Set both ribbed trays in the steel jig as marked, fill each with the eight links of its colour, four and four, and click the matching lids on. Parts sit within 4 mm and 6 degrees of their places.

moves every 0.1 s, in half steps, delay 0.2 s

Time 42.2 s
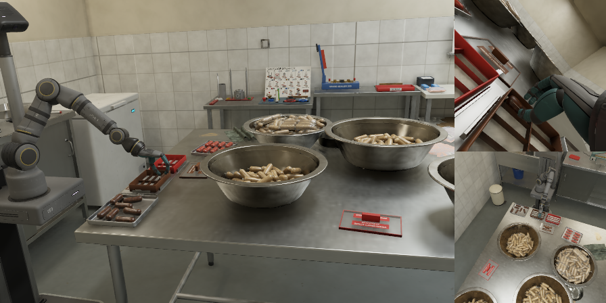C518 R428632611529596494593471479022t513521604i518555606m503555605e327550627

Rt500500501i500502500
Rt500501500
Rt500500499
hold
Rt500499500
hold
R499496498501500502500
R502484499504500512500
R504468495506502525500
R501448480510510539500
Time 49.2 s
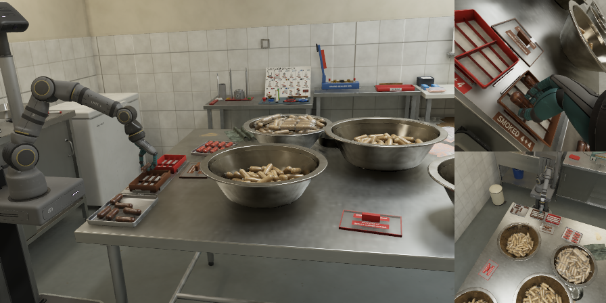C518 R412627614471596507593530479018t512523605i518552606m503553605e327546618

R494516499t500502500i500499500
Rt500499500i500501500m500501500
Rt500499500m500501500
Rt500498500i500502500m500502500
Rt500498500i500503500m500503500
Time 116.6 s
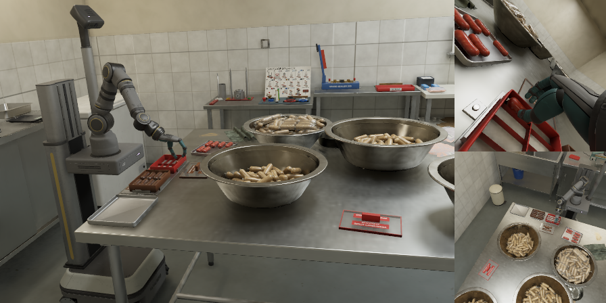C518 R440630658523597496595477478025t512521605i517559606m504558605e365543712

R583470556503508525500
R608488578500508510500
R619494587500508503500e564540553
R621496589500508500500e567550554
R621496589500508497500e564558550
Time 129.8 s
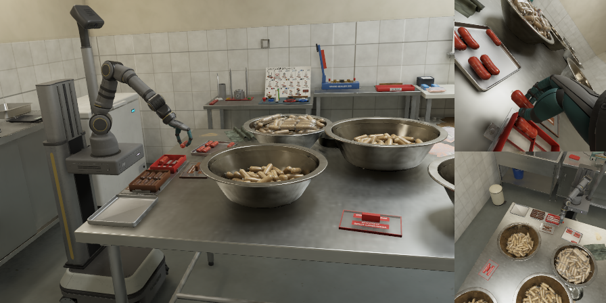C518 R442621669501600500597499474018t513524604i518554605m504554605e362542719

R471530469
R491524487
hold
hold
R500500500
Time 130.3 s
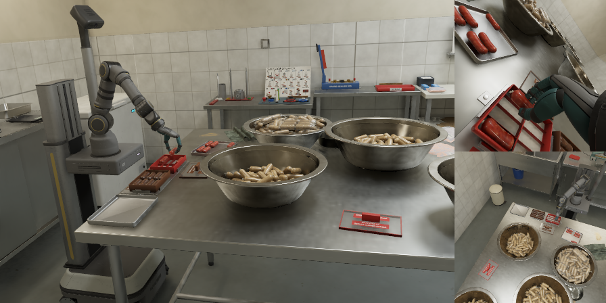C518 R433625659500600499597500476018t513524604i518554605m504554605e361542714

hold
R500502500
R502514499500498500500
R503528500e522508500
R502534499501498502500
R500528500t500505499i500497499m500497499
R500516500t500502500i500499500m500499500
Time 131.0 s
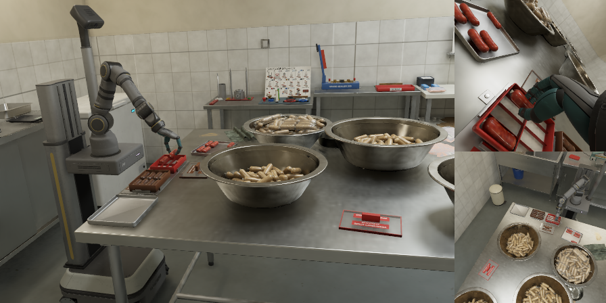C518 R433628659500600499597500477018t513524604i518554605m504554605e363542714

Rt500499500i500501500m500501500
Rt500499500i500502500m500502500
Rt500498500i500502500m500502500
Ri500502500m500502500
Rm500502500
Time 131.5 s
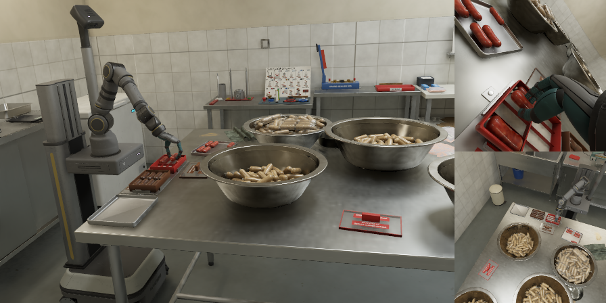C518 R433632659500600500597500477020t513522605i518555605m504555606e365543714

Rm500502500
hold
Ri500501500
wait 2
R500478500
R506458505
R526448531502502499500
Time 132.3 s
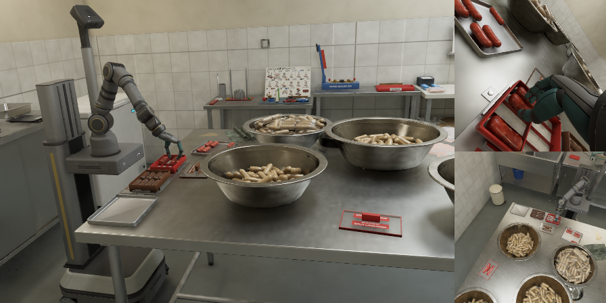C518 R433632659500600500597500477024t513521605i518558605m504558606e365543714

R550454565502506499500
R571470592502508499500
R582482606499510498500
R588492612499510498500
R587494615500510500500e534520566
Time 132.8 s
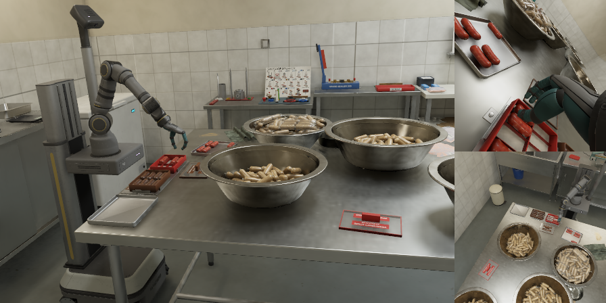C518 R440623669500600501597500475025t513521605i518558605m504558606e361542718

R587494615502510499500e543530575
R587492615502510499500
R586494613500510497500
R584496610499510498500
R574504599500510500500
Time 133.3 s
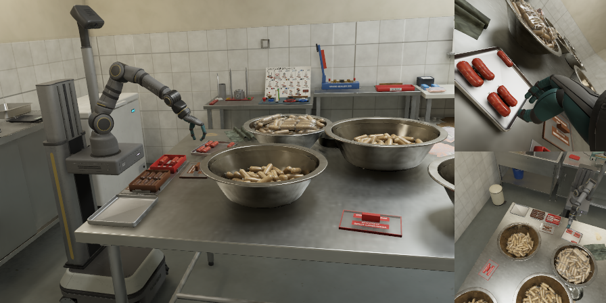C518 R460621694500600500595500467025t513521605i518558605m504558606e369546733

R562512581502508499500
R541524552502506499500
R521530527
R509522509
R503510500
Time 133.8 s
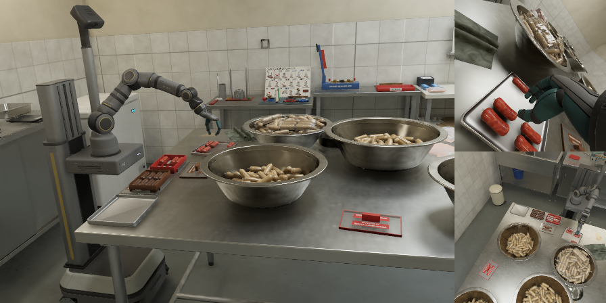C518 R476623714500600500592500461025t513521605i518558605m504558606e378557746

hold
hold
hold
hold
R496518498
R494536499500502500500
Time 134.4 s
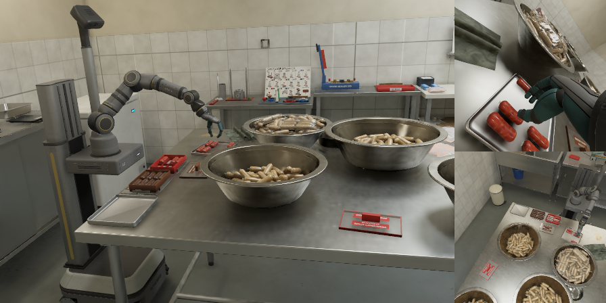C518 R477626716501600500592500461025t513521605i518558605m504558606e379559746

R493546500
R494540499
R496530498
R498524497
R499518498
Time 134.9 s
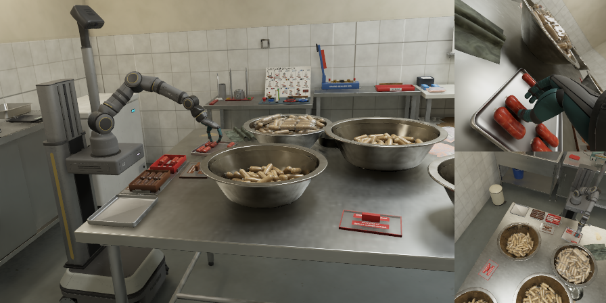C518 R476633716501600500592499460025t513521605i518558605m504558606e380560747

R499516498
R500510500
hold
hold
Rt500503500i499498500m500496499
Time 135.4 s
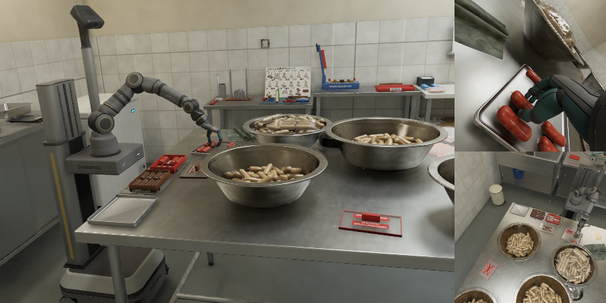C518 R475637716500600500592500460025t513521605i518558605m504558606e381561747

Rt500506500i499496500m500494499
Ri500496500
Rt500500499i500496500m499500500
R499500498t500503499i500499500m500499500
Rt500507498i500497499m500498499
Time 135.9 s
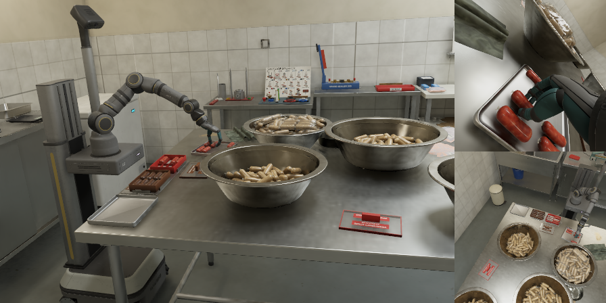C518 R476637716501600500592499460019t513523605i518555605m503554605e381561747

Rt501509498
hold
hold
R500474497501500502500i500496499m500497499
R495450493t500506499
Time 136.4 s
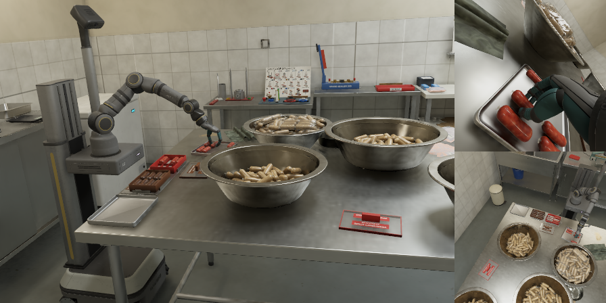C518 R475637716501600500592499460018t513525604i518555605m503555605e381561747

R478432472501498502500
R452432446500496500500e459450473
R428450414500494500500
R411470396500490500500
R404486387501490502500
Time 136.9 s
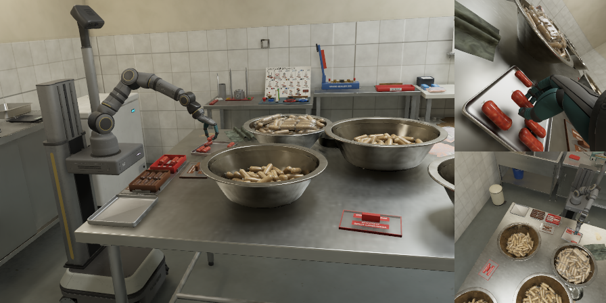C518 R470626710500600500592500461018t513525604i518555605m503555605e377556744

R402488383500490503500
R400490385498490501500
R400490385498490501500
R401490386500488500500
R405492388501490502500
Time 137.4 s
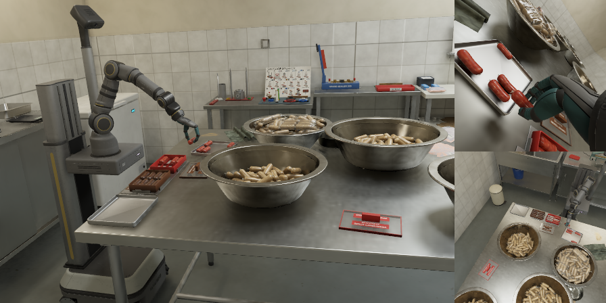C518 R449622685500600500595500469018t513525605i518555605m503555605e363543727

R415498399500490503500
R429508416498492501500
R451522444498494501500
R473530468
R491524487
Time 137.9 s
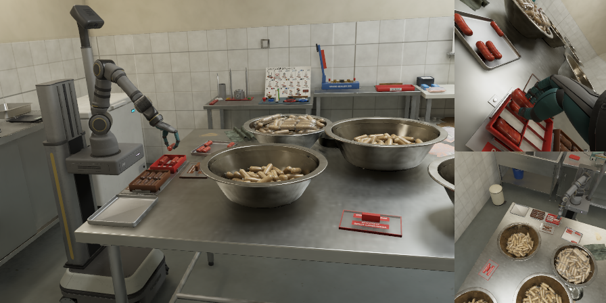C518 R429622663500600500597500476018t513525605i518555605m503555605e354539716

hold
hold
hold
R500514500e515504504
R501528502
R501534502502498499500
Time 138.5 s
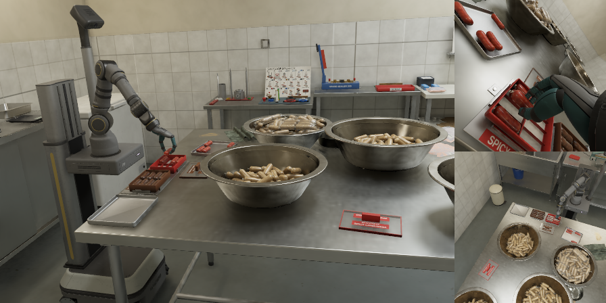C518 R427626661500600500597500476018t513525605i518555605m503555605e356540715

R500530500t501505499i499497499m500498499
Rt500502500i500499500m500499500
R500508500t500499500i500501500m500501500
Rt500499500i500502500m500502500
Rt500498500i500502500m500502500
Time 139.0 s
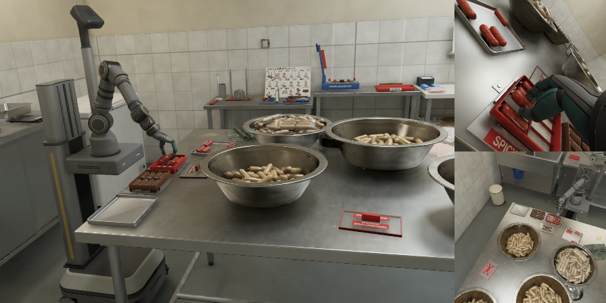C518 R427631661500600500597500477018t513524605i518555605m503555605e360541715

Rt500498500i500502500m500502500
hold
Rt500498500i501500500
Rm500501500
Rt500498500i500499500
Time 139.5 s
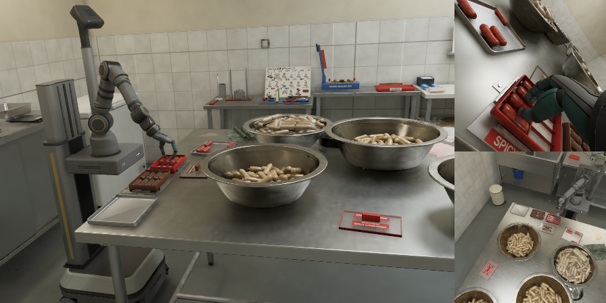C518 R427632661500600500597500477023t513522605i518558605m503557605e361541715

hold
hold
R500478500
R503456505
R523446533500504500500i500501500
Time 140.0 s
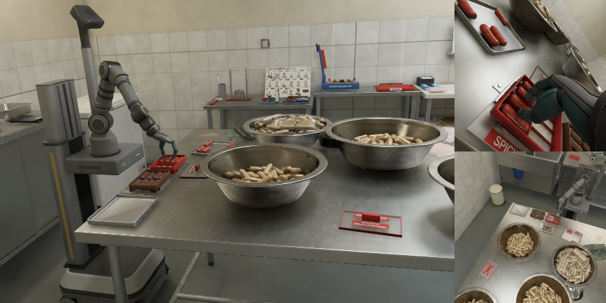C518 R427632661500600500597500477024t513521605i518557605m503558605e361541715

R547454564500508500500
R569470596500510500500
R578482612500512500500
R581490616500512500500
R582492618500514500500e531512561
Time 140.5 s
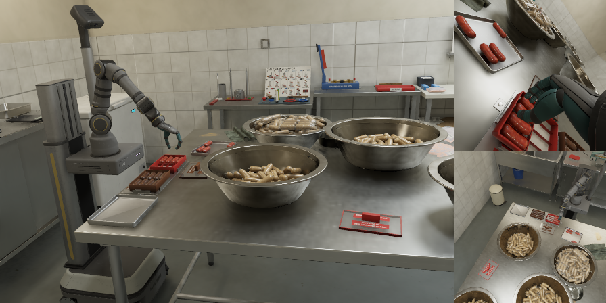C518 R434623670500600500597500474025t513520605i518558605m503558605e354539718

R584494620500514500500e542520578
R582494621500514497500e545530588
R581494619500512497500
R577494614502512499500
R571504602500510500500
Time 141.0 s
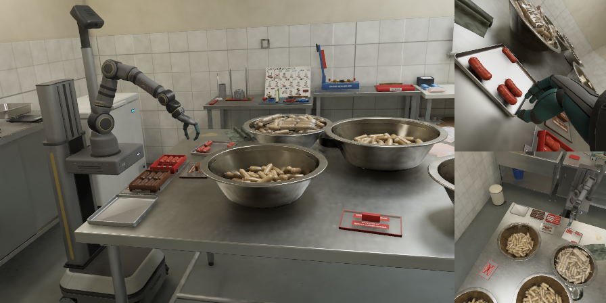C518 R452621697499600500593501464025t513520605i518558605m503558605e361542732

R560514585500510500500
R539524556
R521528530
R506522508
hold
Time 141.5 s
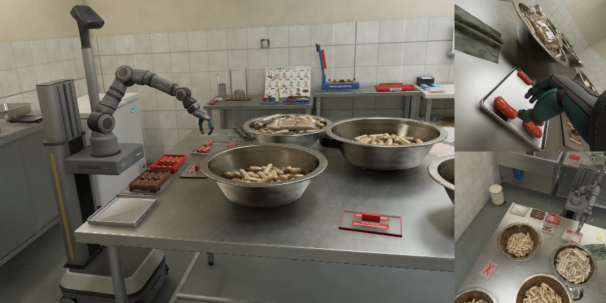C518 R467623718499600499590500457025t513520605i518558605m503558605e370553747

hold
R500500497
hold
R500502497
R499518498502502499500
R499536498502504499500
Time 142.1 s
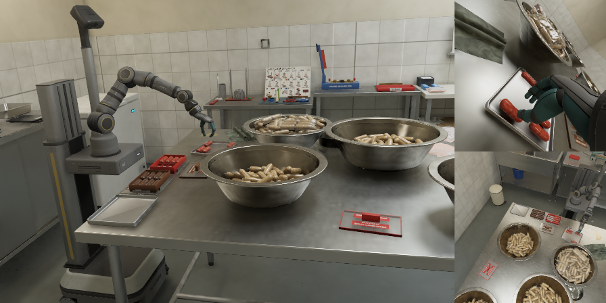C518 R468626719500600500590500457025t513520605i518558605m503558605e371554748

R500544497
R500540497
R500530497500502500500
R499524498
R500520500
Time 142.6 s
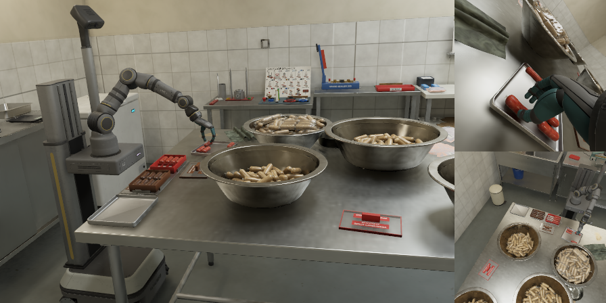C518 R468633719500600500589500455025t513520605i518558605m503558605e373556749

R499518498
hold
hold
Rt500499500
Rt500503500i500497500m500497500
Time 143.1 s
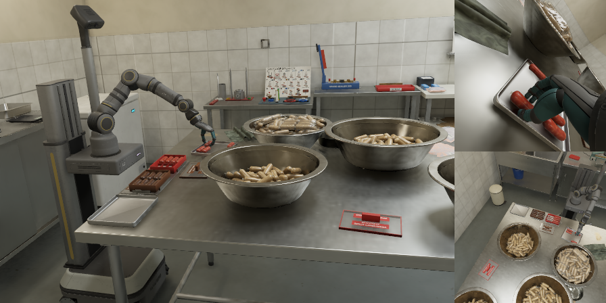C518 R468637719500600500589500455024t513521604i518558605m503558605e375557750

Rt500505500i500495500m500495500
Rm500495500
R502500499t500499500
Rt500504499m500499499
Rt500508498i499497499m501499499
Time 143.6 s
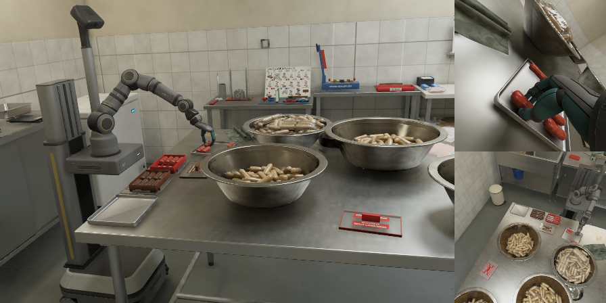C518 R468637719500600500589500455019t513523605i518555606m503555606e375557750

hold
Rt500508498i500496499m500497499
Ri500495499
hold
hold
R499476498
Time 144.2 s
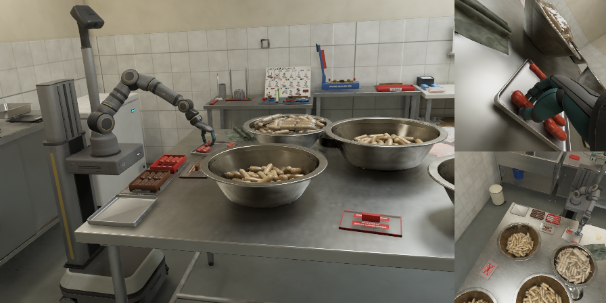C518 R468637719500600500589500455018t513525604i518554606m503555605e375557750

R498452494
R492432467500498500500
R484432431500496500500
R476450392500492500500
R469472368500490500500e493462420
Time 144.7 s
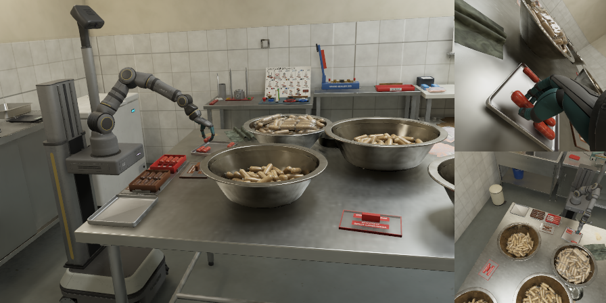C518 R467629717500600500589500455018t513524604i518554606m503555605e373555748

R466486358500490500500
R464492354500490500500
R460492355500490500500
R452492358500488500500
R441490363500488500500
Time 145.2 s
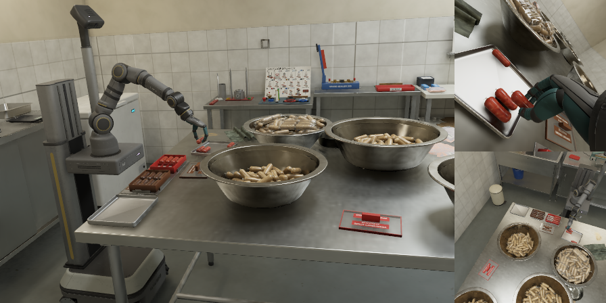C518 R460623688500600500592500462018t513524604i518554606m503555605e371547731

R432490367500488500500
R425492372500488500500e488498445
R419492374499488498500
R418498379497488492500
R421504387494490485500
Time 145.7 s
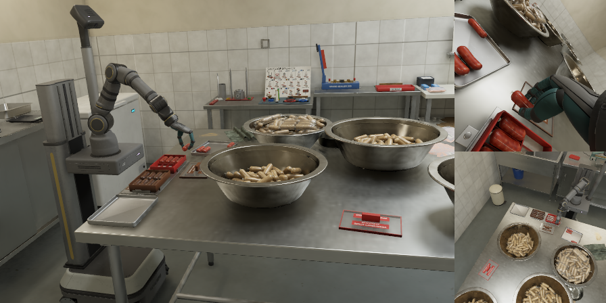C518 R446622658501600501596500471018t513524604i518554606m503555605e368545714

R441516419492492471500
R464524455490496461500
R482524485489498464500
R492518496491500472500
R499510498494500485500
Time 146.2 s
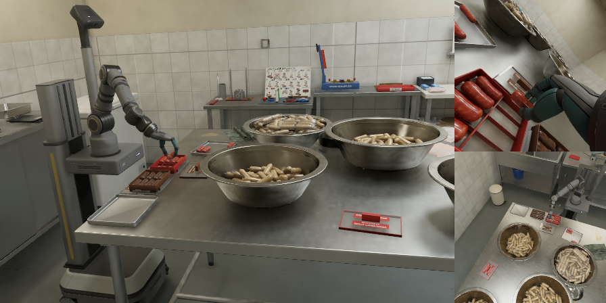C518 R433624640520598496595480477018t513524604i518554606m503555605e364545703

hold
R500502500
hold
hold
R506514498
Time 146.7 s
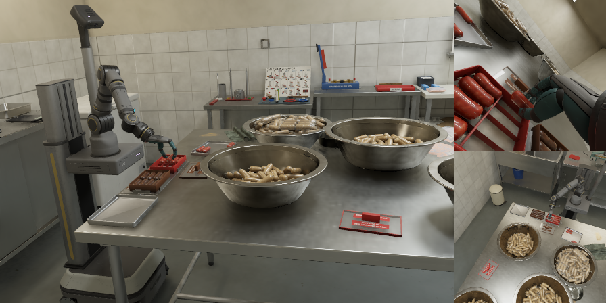C518 R433626639529595493593470478018t513524604i518554606m503555605e362545701

R510526498
R512532496501498502500
R510526498t501505499i500496499m500498500
R506516498t500502500i500499500m500499500
Rt500499500i500501500m500501500
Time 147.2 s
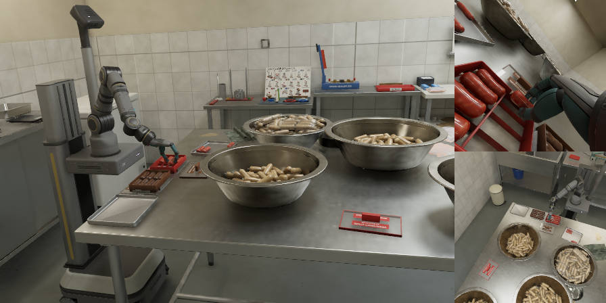C518 R434630639528596494593471478018t513524604i518554606m503555605e364546700

Rt500499500i500502500m500502500
Rt500498500i500502500m500503500
Rt500498500i500502500m500503500
Ri500502500
Ri500502500
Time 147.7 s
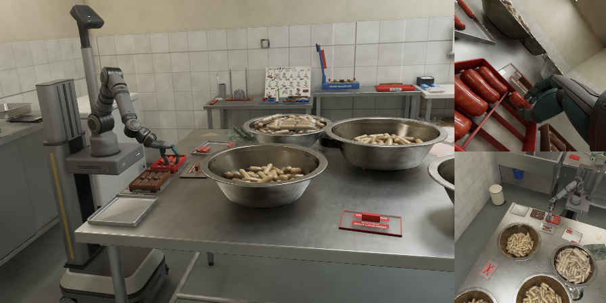C518 R435632639528596494593471478022t513522605i518556606m503557605e366547699

hold
hold
R503486500502500510500
R507470503506500523500
R517448510509500538500
R528440522510502546500
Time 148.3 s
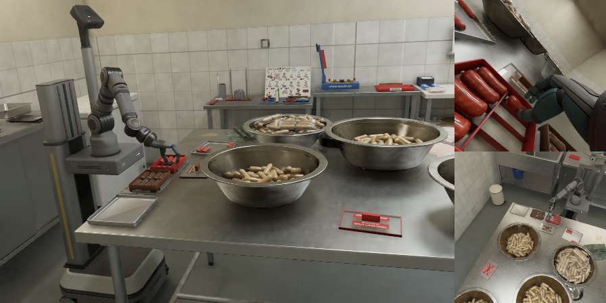C518 R435630639525597495594474478025t513521605i518558606m503558605e366547699

R549452553507506539500
R571474584505508521500
R586490606502508506500e522500556
R592496614500508500500
R592498614500508500500
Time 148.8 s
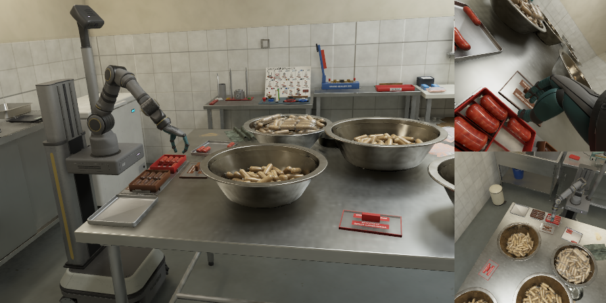C518 R444621650500600500597500475025t513521605i518558606m503558605e369546707

R592498614500508500500
R592496614500508500500
R591498617500508500500
R590498615502508499500
R592498614500508497500
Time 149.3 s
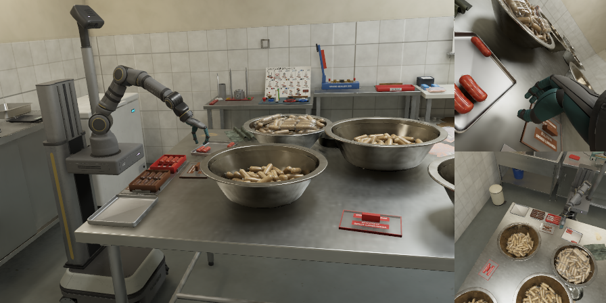C518 R464621675500600500595500469025t513521605i518558606m503558605e375549719

R591496612500508497500
R588498612500506500500
R579506599500506500500
R564516582500506500500e541564535
R542524553e529548524
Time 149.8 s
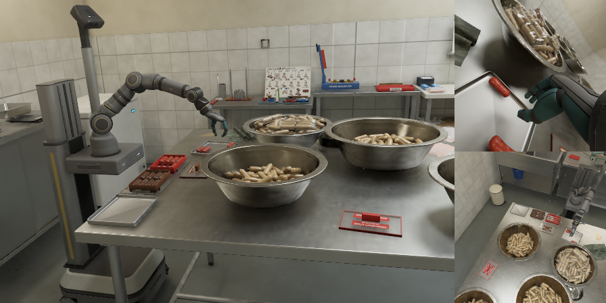C518 R485620701500600500593500464025t513521605i518558606m503558605e385559732

R522530528e518532515
R509522509
hold
hold
hold
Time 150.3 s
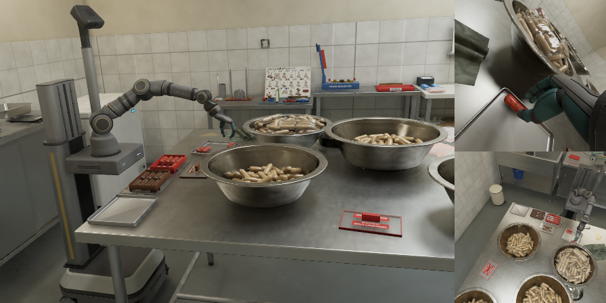C518 R492625710500600500592500462025t513521605i518558606m503558605e392569737

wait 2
R507516495502498499500
R510532493502496499500
R511542492
R507538493
R499528498500498500500
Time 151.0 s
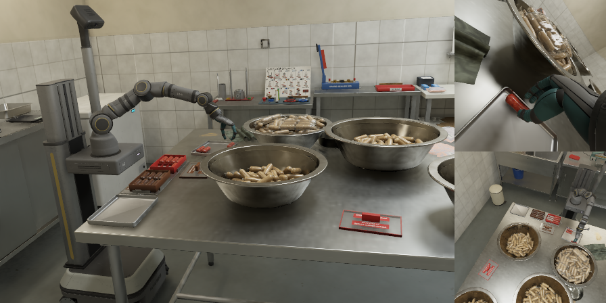C518 R493629710500600500593500463025t513521605i518558606m503558605e392570736

R491518501
R488512504
R488510504
R493512500
R497514500
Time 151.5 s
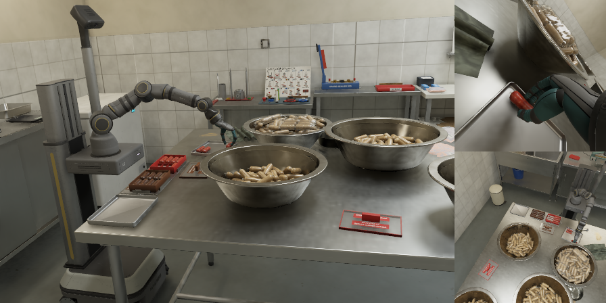C518 R493635710500600500593500464025t513521605i518558606m503558605e393571736

R499512498
hold
hold
Rt500504500i500496500m501498501
Rt500506500i500493500m500496501
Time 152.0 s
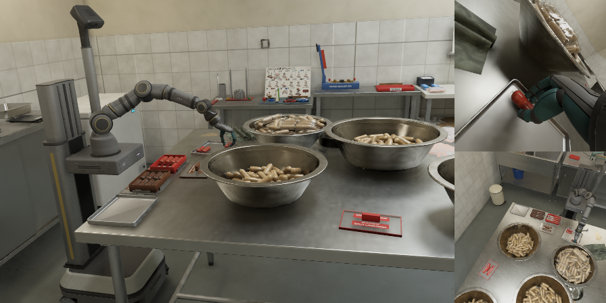C518 R492636710501600500593499464025t513521605i518558606m503557605e393571737

hold
Rt500501500i500497500m500499500
R500502497t501505499i500496499m500498499
Rt501508498i499495498
Rm500498499
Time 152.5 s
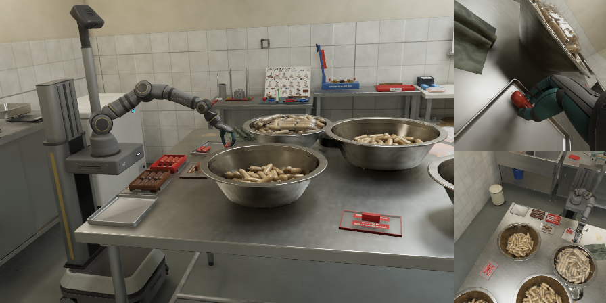C518 R492637710501600500593499464019t512523605i518555606m503555606e393571737

Rt501510497i500494498m500497499
hold
hold
R499478498
R495454493
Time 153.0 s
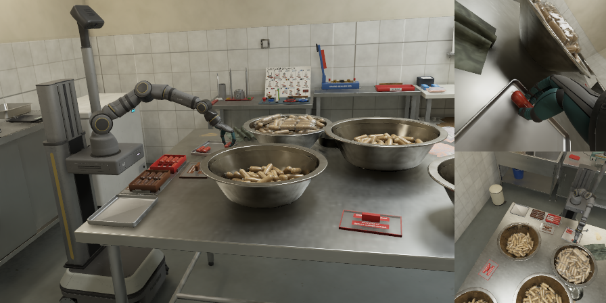C518 R492637710501600500593499464017t513524605i518554606m503554605e393571737

R474432474502498503500
R447432449503498508500
R419450422504496509500
R403472407504494512500
R395488398504494512500e451440458
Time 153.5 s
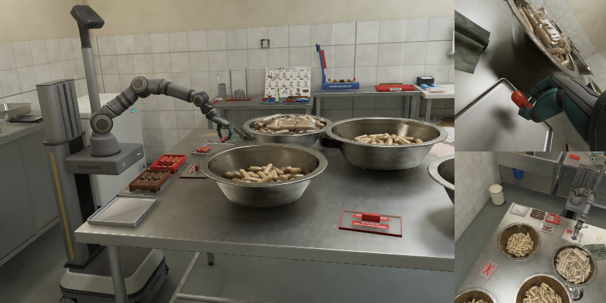C518 R487626705498600501594502465017t513524604i518554606m503554605e390565735

R392492395505494514500
R391494396505494514500
R391494396503494515500
R391494396503494515500
R391494396503494515500
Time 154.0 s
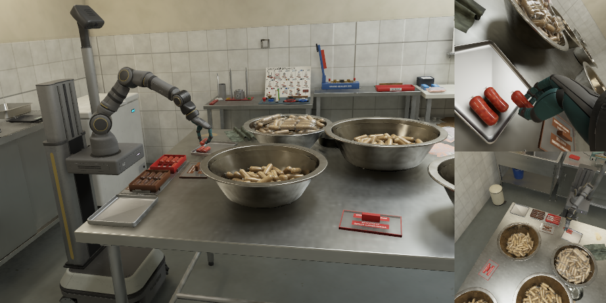C518 R463623682489599504595512470017t513524604i518554606m503554605e379552725

R392492395504494512500
R393492396504496512500
R392494397502496513500
R396496400503494515500e495502465
R405502410504494512500e502506467
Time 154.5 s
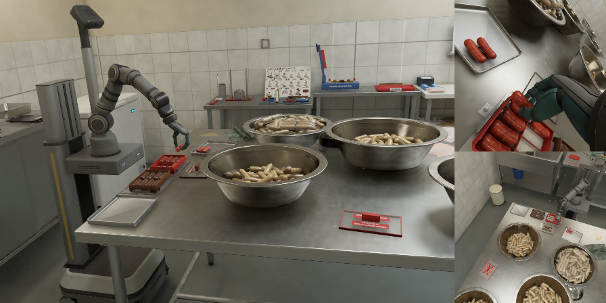C518 R438622660479598506594522474017t513524604i518554606m503554605e371546715

R422510423502496510500
R447524449
R471530472501498504500
R489524488
hold
